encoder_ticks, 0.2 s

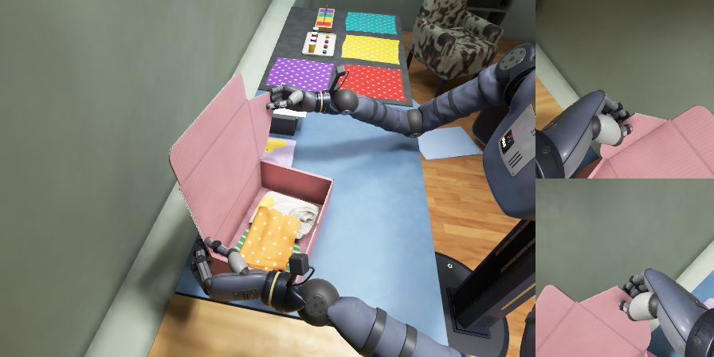R joints 32 17 -25 100 -1 -33 115, 697 -98 1056, 63 78 0, 78 -63 6, 0, tips 16 47 122, 21 62 122, 3 54 128, -12 55 122, -28 83 110. L joints 49 59 -48 85 13 -12 146, 729 353 1056, 70 -71 -6, -71 -70 2, 0, tips 16 -40 123, 22 -52 125, 5 -51 124, -12 -51 121, -26 -54 108. Torso joints 653. Base. Camera 551 649 1588, 14 -66 -73, -98 -19 -1
2411,2245,1768,3184,2038,1673,3355,0,16,47,122,21,62,122,3,54,128,-12,55,122,-28,83,110,2607,2716,1498,3019,2196,1907,3707,0,16,-40,123,22,-52,125,5,-51,124,-12,-51,121,-26,-54,108,653,0,0,2048

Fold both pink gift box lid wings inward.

2399,2201,1778,3195,1985,1634,3363,0,13,67,111,20,62,122,6,25,108,-12,52,121,-28,83,110,2562,2704,1549,3058,2146,1858,3732,0,19,-73,105,19,-34,115,5,-44,121,-11,-45,119,-26,-54,109,652,0,0,2048
